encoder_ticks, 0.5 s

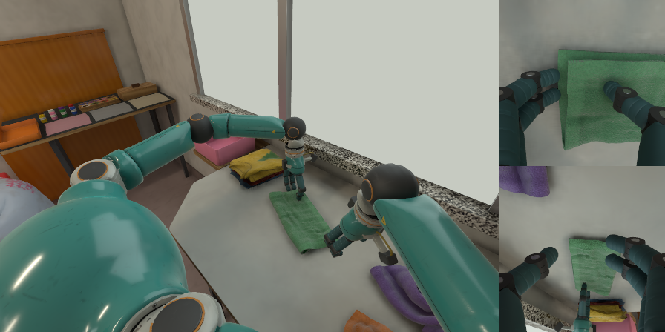R joints 118 98 -66 122 -73 75 76, 485 -239 128, 22 26 -94, -91 39 -10, 50, tips 0 -34 145, 12 33 146, -12 33 146. L joints 124 41 -80 66 -80 86 -62, 624 46 20, -4 -9 -100, -39 -91 10, 45, tips 0 32 145, 12 -31 146, -12 -31 146. Torso joints 274. Base. Camera 106 -402 598, 49 67 -56, 77 -63 -8
3393,3168,1293,3440,1220,2903,2913,50,0,-34,145,12,33,146,-12,33,146,3458,2518,1134,2798,1143,3024,1344,45,0,32,145,12,-31,146,-12,-31,146,274,0,0,2048

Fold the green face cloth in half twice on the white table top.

3393,3167,1293,3440,1220,2903,2914,50,0,-34,145,12,32,146,-12,33,146,3457,2514,1134,2803,1142,3022,1353,21,0,18,142,12,-19,144,-12,-20,144,274,0,0,2048
